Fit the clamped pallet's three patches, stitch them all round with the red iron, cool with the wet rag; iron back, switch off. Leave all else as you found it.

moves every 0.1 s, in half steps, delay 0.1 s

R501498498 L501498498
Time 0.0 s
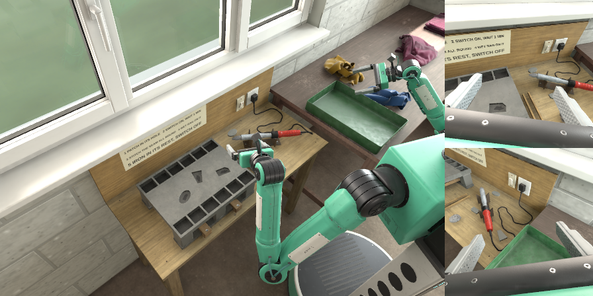C550 R655708529414546522510474596110e766742484 L526705430472543586596508527110e552765343

R501494498 L501492498
R501480498e499482502 L501480498e499482502
R501462498e500464500 L501462498e500464500
R502448497e499452502 L502448497e497452501
R502446497e498452503 L504444498e490448500
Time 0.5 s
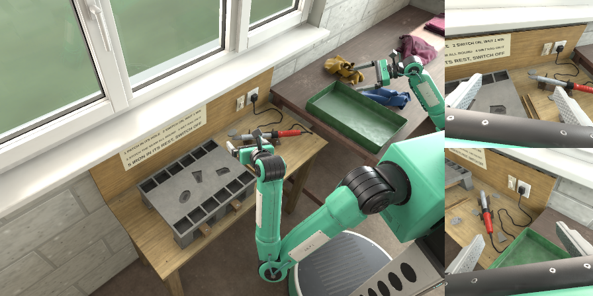C550 R654703529414546522510474596110e766738484 L526699430472543586596508527110e551761343

R503450499e498454503 L503450499e492452502
R503454499e497458501 L501454498e497456501
R501462498e499462497 L501462498e508464498
R502476497e502472494 L502476497e515474496
hold
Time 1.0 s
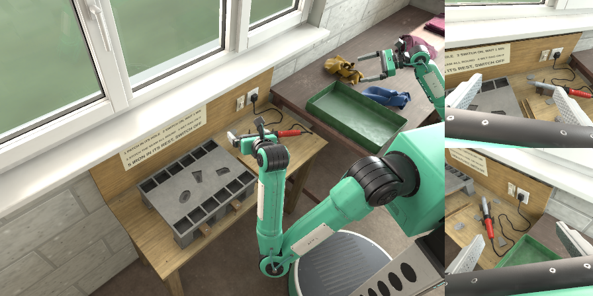C550 R655691529414546522510474596110e766725484 L526687430472543586596508527110e551748343

hold
R500498500
hold
hold
B500503502
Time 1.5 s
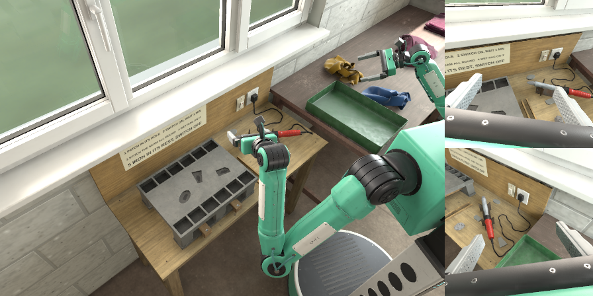C550 R654691529414546522510474596110e766725484 L526688430472543586596508527110e552748343

B501510508
B502521517
B503533526
B503544535
B503553542
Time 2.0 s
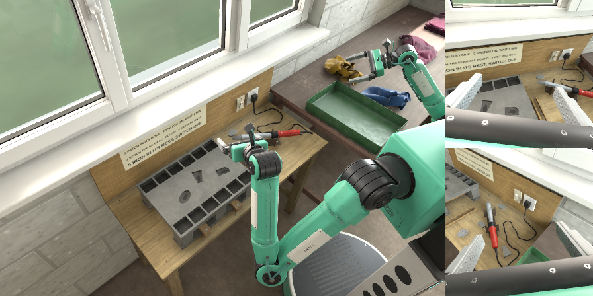C550 R632691525412545515504474597110e745725487 L510687416466543584594508534110e542748331

B503560548
B504565551
B504567553
B504569555
B503568554
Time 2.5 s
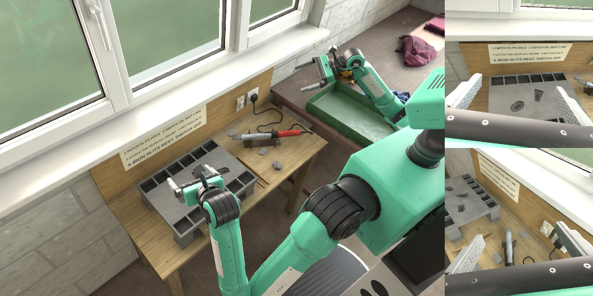C550 R578691506411546501487474596110e702725488 L476687379453543577587508549110e524748305

B503564550
B503559547
B503550541
B503542534
B503532525
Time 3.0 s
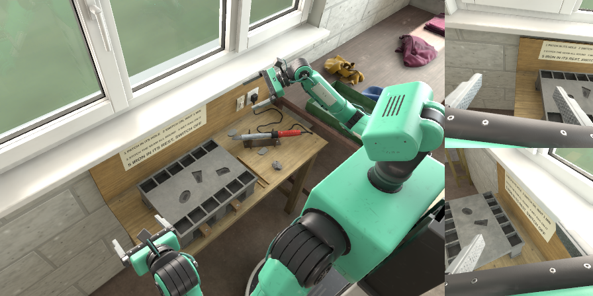C550 R523691476413546485470474592110e644725480 L446688333440543567577507564110e505748264

B502522517
B501510509
hold
hold
hold
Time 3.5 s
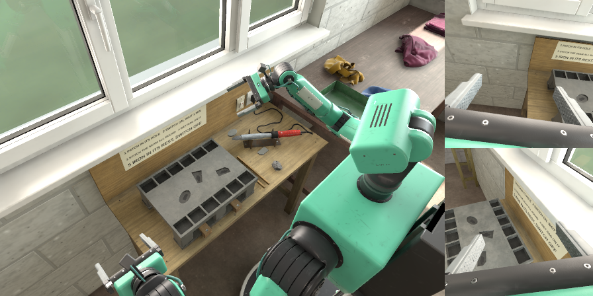C550 R515691471413546482468474591110e635725478 L443687325437543565575508566110e503747258

L498500497
hold
hold
R504498500
hold
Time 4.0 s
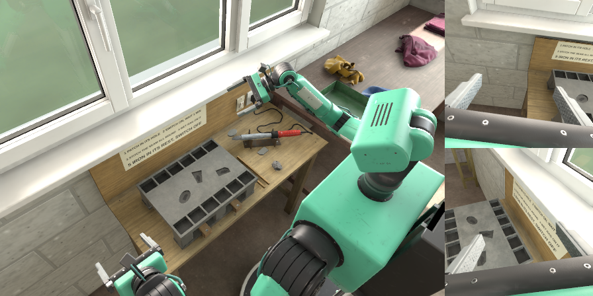C550 R515691470413546482467474591110e635725478 L442687325437543565574508566110e503748258

hold
hold
E493501
E471506
E440513
E415518
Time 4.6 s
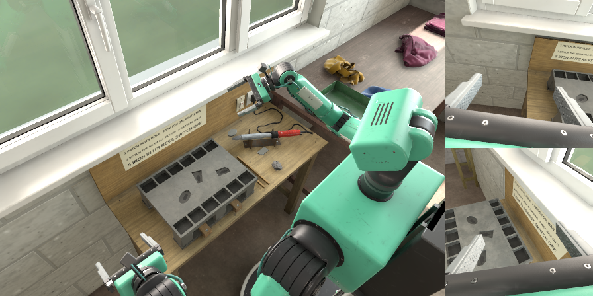C550 R515691470413546482468474591110e635725478 L442687325437543565574508566110e503748258

E408519
E425515
hold
hold
hold
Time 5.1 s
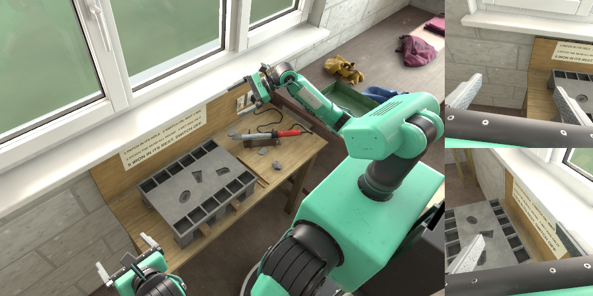C550 R515691470413546482468474591110e635725478 L442687325437543565574508566110e503748258

hold
hold
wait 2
R505502503502504494500
R508508510503506485460
R511512515505510475460
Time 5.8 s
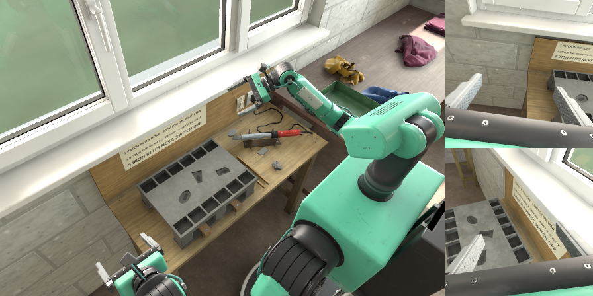C550 R515691471414548484468475591108e634723479 L442687325437543565574508566110e503748258

R513516521507514468460
R515520525508518467460
R516524526508520467460
R519526530507522468464
R519528532507524468500
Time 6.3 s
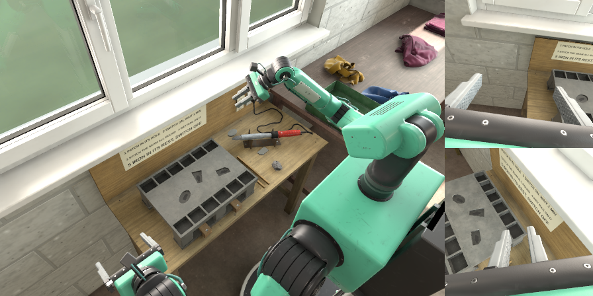C550 R518696476428569497474477594017e632715483 L442687325437543565574508566110e503748258

R521530536506526470500
R523534537504528473500
R526540544503532478500
R528544548504534481500
R530548552502536487500e508510496
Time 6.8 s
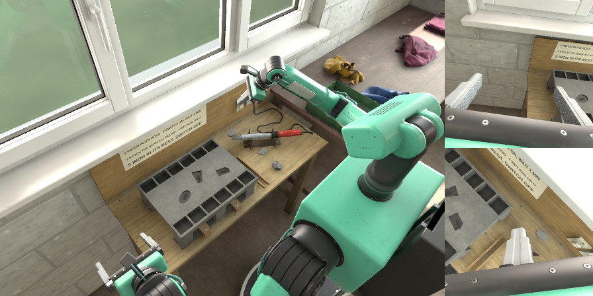C550 R523705486449584515492478597000e629710486 L442687325437543565574508566110e503748258

R530550555501538491500
R533556559499538497500
R533556561499538502500
R535556563498540506500
R533554561499538512500
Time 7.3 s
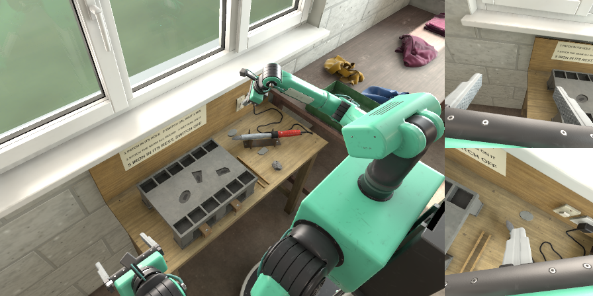C550 R531721503463587531527478594000e637715484 L442687325437543565575508566110e503748258

R532554560501536516500
R531550557504534519500
R529548554505532525500
R528546551505528528500
R526540547509524530500
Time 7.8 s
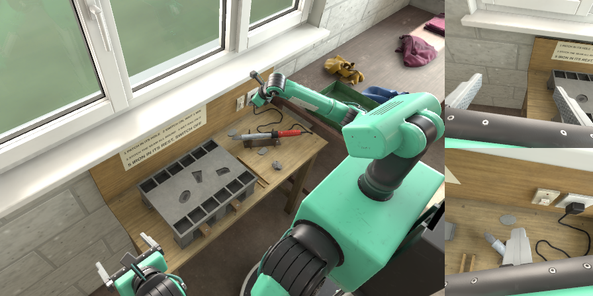C550 R538734517461581543555483582000e647721480 L442687325437543565575508566110e503747258

R524538543510522531500
R522534539512520532500
R520530535512516532500
R514522526511512527500
R510516517508508520500
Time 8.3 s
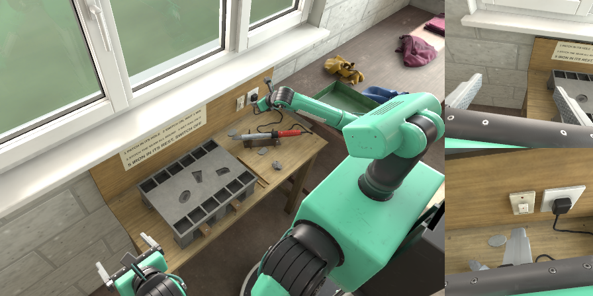C550 R544745529448563558573497569000e661730471 L442687325437543565575508566110e503747258

R506508509505504511500
hold
hold
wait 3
R502496497
hold
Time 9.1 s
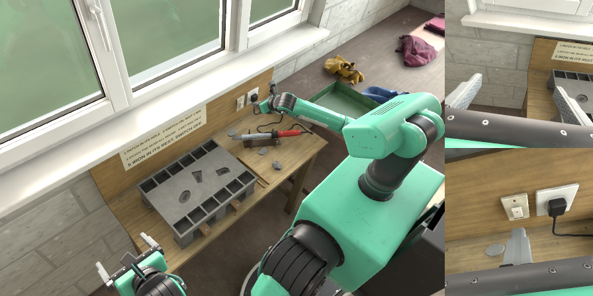C550 R545746531446558561575500567000e663732469 L442687325437543565574508566110e503747258

hold
hold
R489510512
R475526526
R460540541
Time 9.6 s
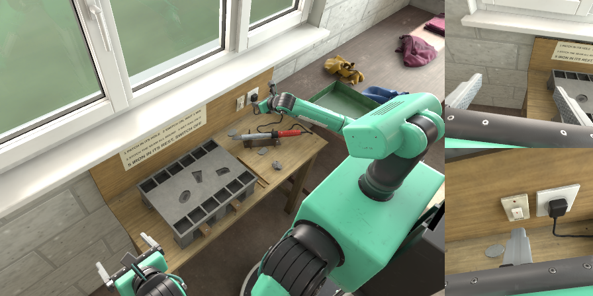C550 R542749533446558561575500567000e659733469 L442687325437543565574508566110e503747258

R456544547
R461534543501500503500
R470520533
R479508524
R483500518500500500500
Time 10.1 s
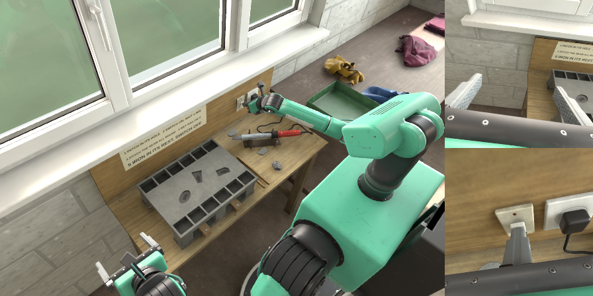C550 R533756543445557561574500567000e649735470 L442687325437543565574508566110e503747258

R490504510
hold
hold
R507500493500500500540
R525500478498502499540
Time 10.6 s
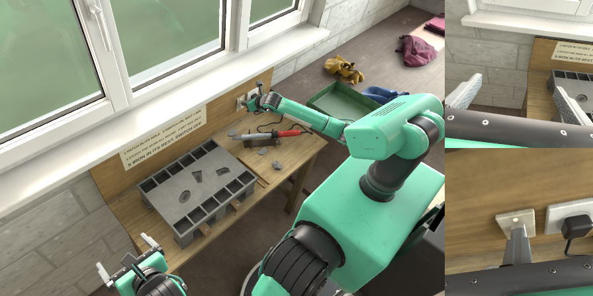C550 R533756543445557561574500567002e647735470 L442687325437543565574508566110e503747258

R555502462493504493540
R582506454487508487540
R595516461482512483526
R598526470478516483500
R597528479476518481500
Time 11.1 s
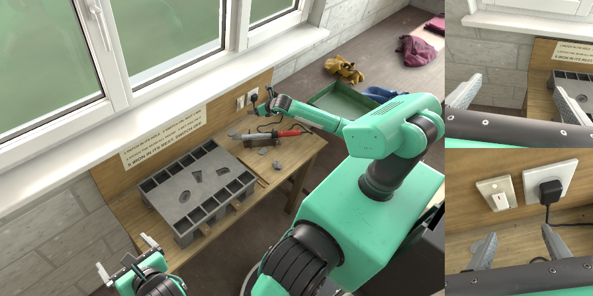C550 R549759535455568558579499561068e659734469 L442687325437542565574508566110e503747258

R598530480475518480500
R597530482474518482500
R596530483472516484500
R596532483471516485500
R593530484471518485500
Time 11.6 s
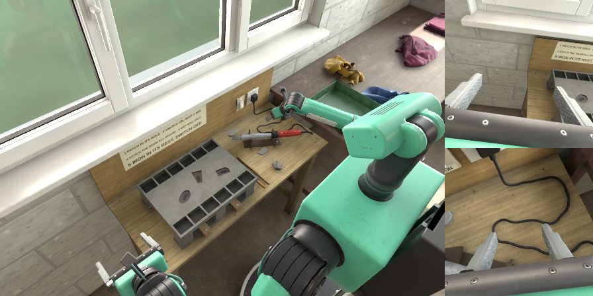C550 R577769530477587544588500547068e675727468 L442687325437543565575508566110e503747258

R589534483471516485500
R586534484472516488500
R569530487478512490500
R547524488485508494500
R523514494492504497500
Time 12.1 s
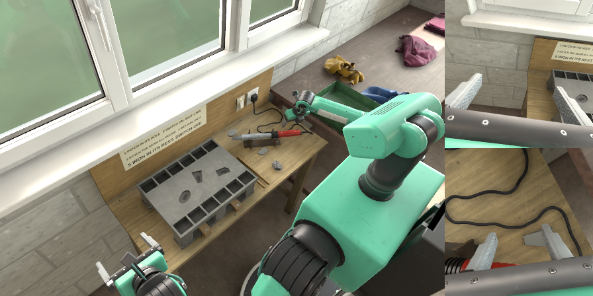C550 R596777527490596526593500536068e683723466 L442687325437543565574508566110e503747258

hold
hold
hold
R514508497497500498500
R525520495494502498500
R532530493491502499500
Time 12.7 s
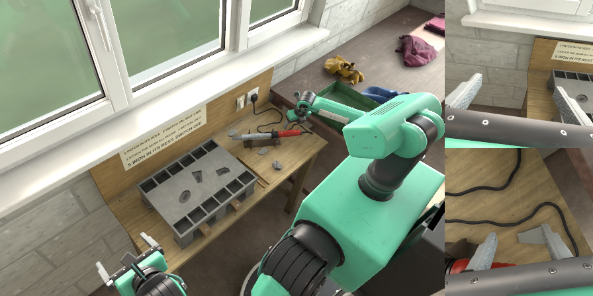C550 R598779527491597524594500535068e683722466 L442687325437543565574508566110e503747258

R530532491491502499500
R521530495494500498500
R507524497497500498500
R501518498
R501512498
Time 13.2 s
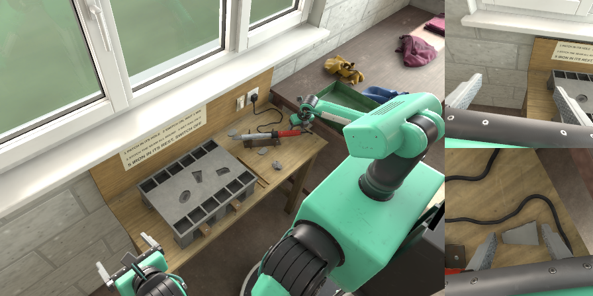C550 R604787525493598518594500534068e685723464 L442687325437543565574508566110e503747258

hold
R501500498
R501498498500500500486
hold
hold
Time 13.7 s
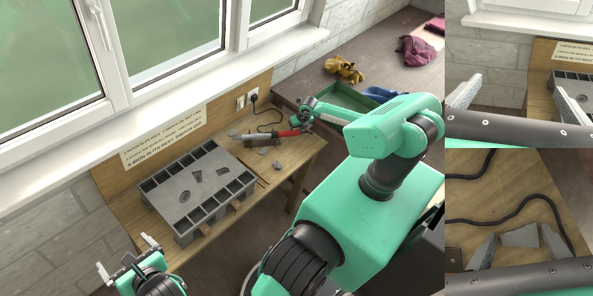C550 R604789525493598518594500534058e685724464 L442687325437543565574508566110e503747258

hold
hold
R500498500500500500496
hold
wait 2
R499478497502500501500
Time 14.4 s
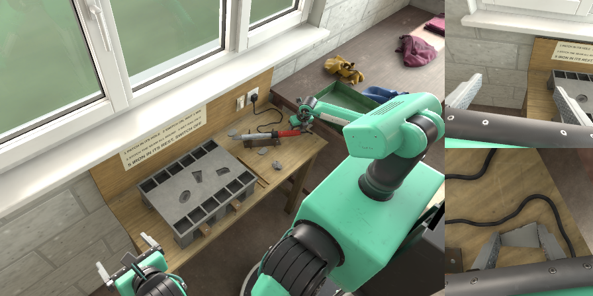C550 R604789526494598518594500534057e684724464 L442687325437543565574508566110e503747258

R494454498503498502500
R472432502509492504500
R449422504515484503500
R432422490518478502500
R423426471517474504500
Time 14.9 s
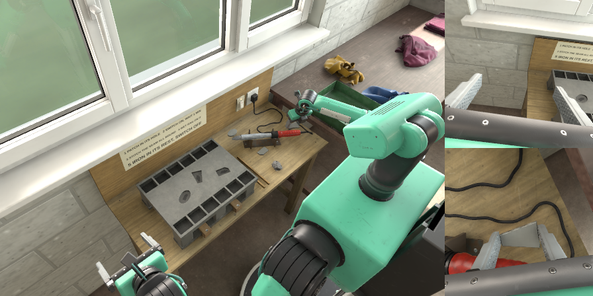C550 R594772526489596526590498543057e683720468 L442687325437543565574508566110e503747258

R420442450515472503500
R424454438512470501500
R423468428510470500500
R423474425507470500500
R422480423506468499500
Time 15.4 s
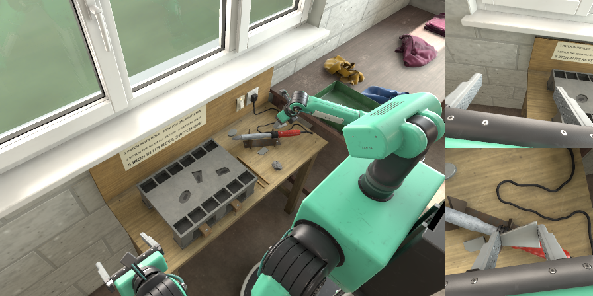C550 R573761510480593532576493565057e674724470 L442687325437543565574508566110e503747258

R422482423504468498500
R422484423504470498500
R423484421504470498500
R422482420504468498500
R422482420501468498500
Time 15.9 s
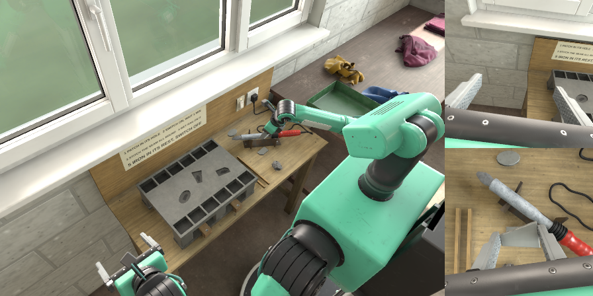C550 R552757489474592530554488583057e657730472 L442687325437543565574508566110e503747258

R423482421501468498500
R424484424501470498500e415520497
R422484423499470497500e411518495
R423484421499468497500e408510493
R423484421499468497500
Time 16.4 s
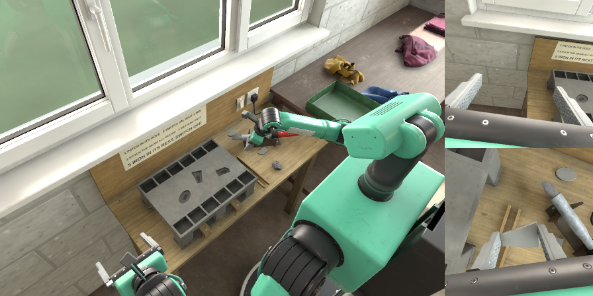C550 R531753468469592522528487595057e635734472 L442687325437543565574508566110e503747258

R423488421498468496500
R420492421497468493500
R422496423496468492500e406474499
R423498421494468491500e406470496
R425500422492468490500
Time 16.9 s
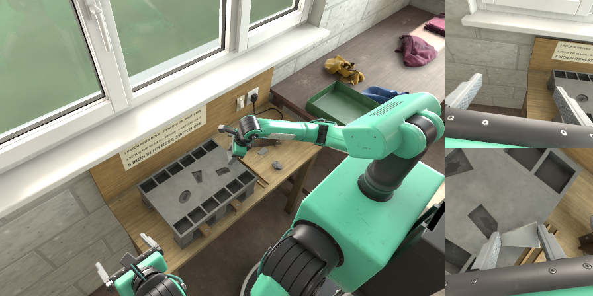C550 R510751448471595511499488599057e610730470 L442687325437543565574508566110e503747258

R427504423489468488500
R433504432487470487500
R447504447486476488500
R464504464490484490500
R485502480
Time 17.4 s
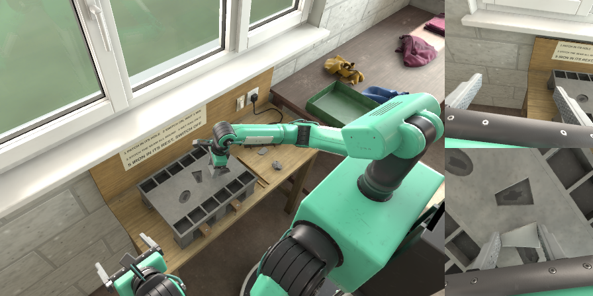C550 R494753432481598496475499597057e590727463 L442687325437543565574508566110e503747258

hold
hold
hold
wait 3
R503500502
hold
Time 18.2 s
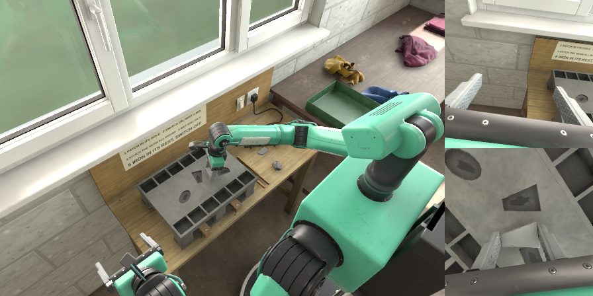C550 R494753431482598495474500597057e589726462 L442687325437543565574508566110e503747258

hold
hold
R487498498500498500500
R469500496
R453502494500496500500
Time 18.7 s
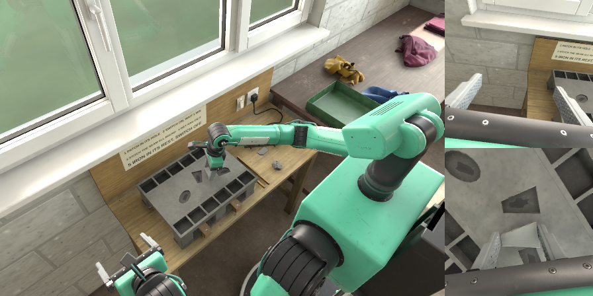C550 R490753431482598495473500596057e586725461 L442687325437543565574508566110e503747258

R448506494
R456510494501496503500
R469514496
R487514498
R497512501500500500500
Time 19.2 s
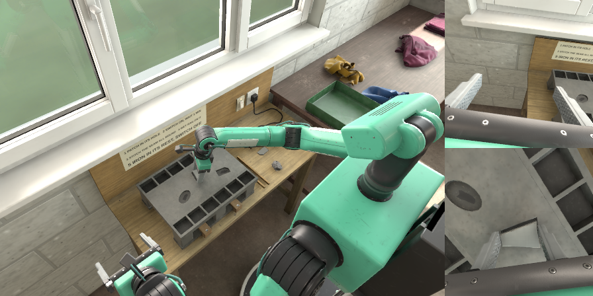C550 R480757430482598495471499596057e579723457 L442687325437543565574508566110e503747258

R503512499
R503508499500500500512
R503504499
hold
hold
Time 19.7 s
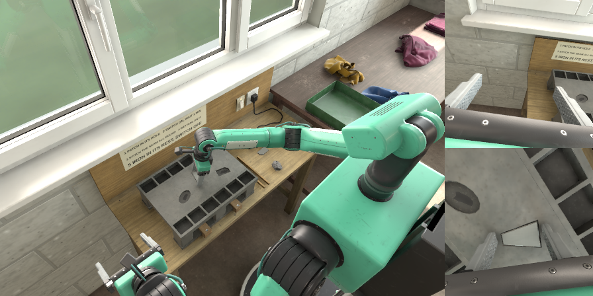C550 R480758430482598495471499596069e579724457 L442687325437543565574508566110e503747258

hold
hold
R505482503499500502495e500502500
R512464508499504504500
R534460521505514511500
R558470535509526516500
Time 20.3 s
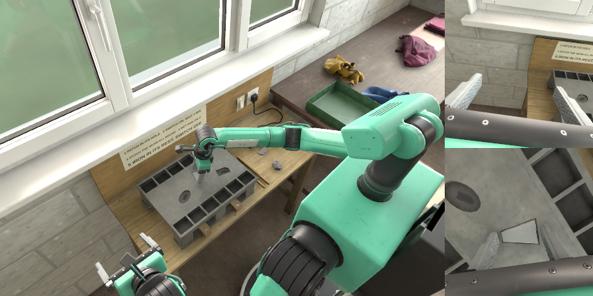C550 R481755431480598495472499596064e580724457 L442688325437543565575508566110e503748258

R576484545509532516500
R580492550507534514500e583528530
R583498552504534512500e587530525
R583500552502536511500e587526521
R586500554500536507500e590520520
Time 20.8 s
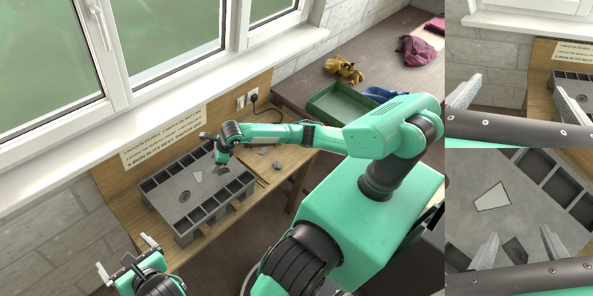C550 R499751442468594508499491600064e600730466 L442687325437543565575508566110e503748258

R589500554498536506500e590516518
R593502556495538507500e592514514
R593506556495538507500e595514509
R588514555497538505500
R588526553495538504500
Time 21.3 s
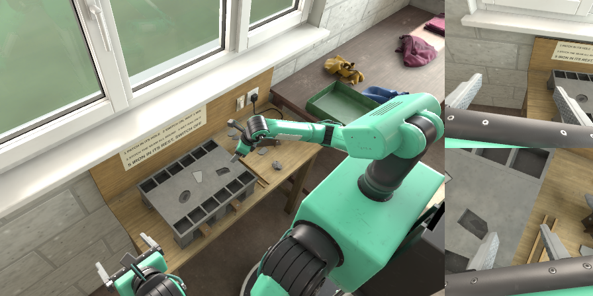C550 R524752458465592518536495593064e630735471 L442687325437543565575508566110e503748258

R583542549495538504500
R580556545498538503500
R576566542499538504500
R572568540499536504500
R572570540499536504500
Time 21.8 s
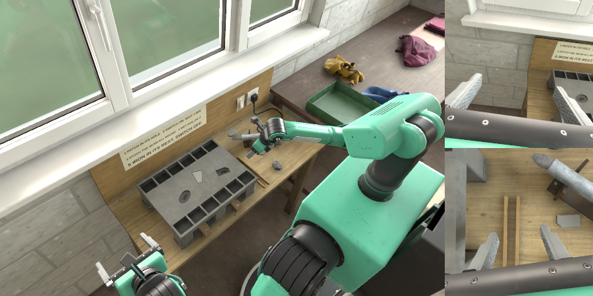C550 R545766470469591526566500575064e654738467 L442687325437543565575508566110e503748258

R569566537501536506500
R555554530501530506500
R539538522501520503500
R521520512501510503500
R508506503
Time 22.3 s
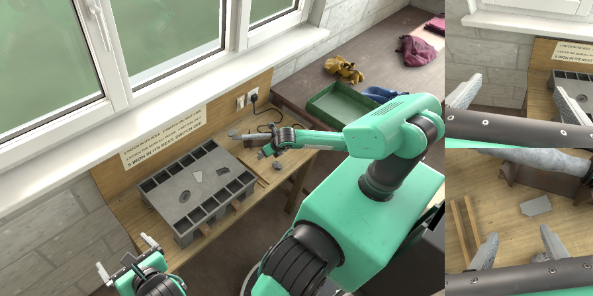C550 R559780478473590533582504557064e667739461 L442687325437543565574508566110e503748258

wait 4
R501498498
hold
hold
R499488509501496498500
R498480525501490498500
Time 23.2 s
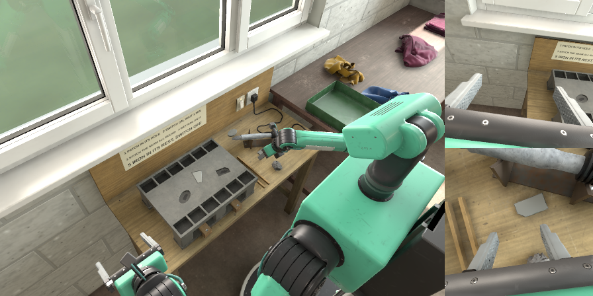C550 R559780478473590533582504557064e667739461 L442687325437543565574508566110e503747258

R494486547504482498500
R494504559504476498500
R493524549504478498500
R497536532503484499500
R500536514
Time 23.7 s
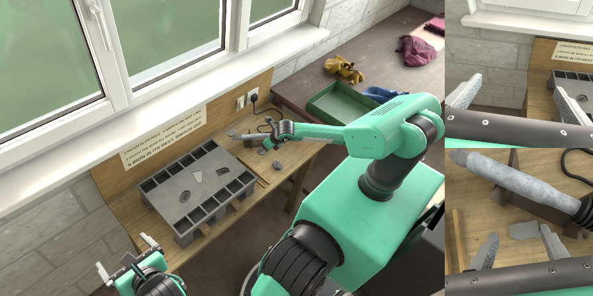C550 R557782490470590531572500569064e667734466 L442687325437543565574508566110e503747258

R501526506
R500518500
R501512498
R501506498
hold
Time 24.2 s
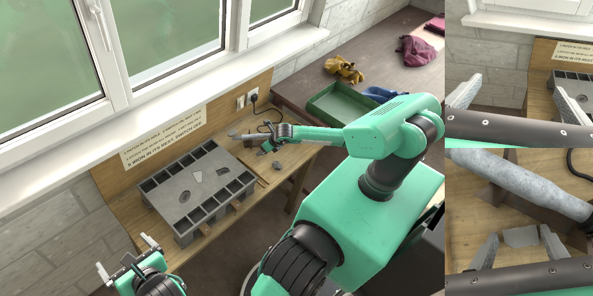C550 R557788491469590531571500571064e667736464 L442687325437543565574508566110e503748258

hold
R501498498500498500486
hold
R503498499500500500500
hold
hold
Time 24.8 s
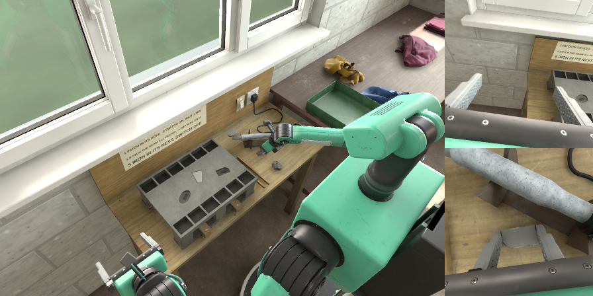C550 R557788491469590531570500571053e667735464 L442687325437543565574508566110e503748258

R500498500500500500496
hold
hold
hold
R501478496500498500500
R498458492502494497500
